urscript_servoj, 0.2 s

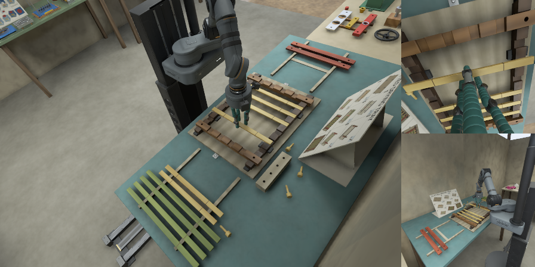R joints -60 96 38 99 -13 49 12, 452 -91 61, 0 0 -100, -87 -50 0, 30. Torso joints 758. Base. Camera 898 -584 869, -53 33 -78, 70 69 -18
servoj([-1.0559, 1.6805, 0.6664, 1.7359, -0.2270, 0.8595, 0.2019])
rq_move(196)
set_torso([0.758])
set_base([0.000, 0.000, 0.0000])

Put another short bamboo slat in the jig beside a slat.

servoj([-1.2013, 1.7256, 0.6683, 1.7574, -0.2197, 0.8432, 0.2963])
rq_move(215)
set_torso([0.760])
set_base([0.000, 0.000, -0.0001])
